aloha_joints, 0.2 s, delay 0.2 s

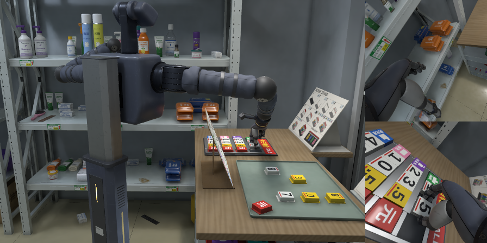R joints 80 66 -110 87 104 -25 -23, 556 -354 32, 0 2 -100, 84 55 1, 38, tips 15 19 124, 24 72 125, 7 73 125, -10 43 56, -22 42 51. L joints 25 81 8 139 81 -94 47, 385 325 328, 0 0 -100, -100 0 0, 96, tips 15 12 123, 21 -106 124, 4 -106 125, -12 -107 122, -28 -104 102. Torso joints 729. Base. Camera -928 -967 571, 79 56 -26, 58 -81 0
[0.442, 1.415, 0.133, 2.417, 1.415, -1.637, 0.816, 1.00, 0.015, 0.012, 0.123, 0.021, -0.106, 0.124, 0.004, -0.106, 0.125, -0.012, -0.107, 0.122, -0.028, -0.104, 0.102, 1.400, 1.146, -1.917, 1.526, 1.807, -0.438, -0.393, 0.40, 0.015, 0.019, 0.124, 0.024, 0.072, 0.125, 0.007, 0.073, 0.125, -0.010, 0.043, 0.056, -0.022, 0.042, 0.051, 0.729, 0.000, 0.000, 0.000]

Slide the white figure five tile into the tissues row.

[0.439, 1.412, 0.136, 2.416, 1.414, -1.638, 0.814, 1.00, 0.015, 0.012, 0.123, 0.021, -0.106, 0.124, 0.004, -0.106, 0.125, -0.012, -0.107, 0.122, -0.028, -0.104, 0.102, 1.401, 1.131, -1.916, 1.516, 1.798, -0.439, -0.379, 0.24, 0.018, 0.048, 0.116, 0.022, 0.057, 0.122, 0.006, 0.059, 0.121, -0.010, 0.044, 0.055, -0.021, 0.042, 0.051, 0.729, 0.000, 0.000, 0.000]
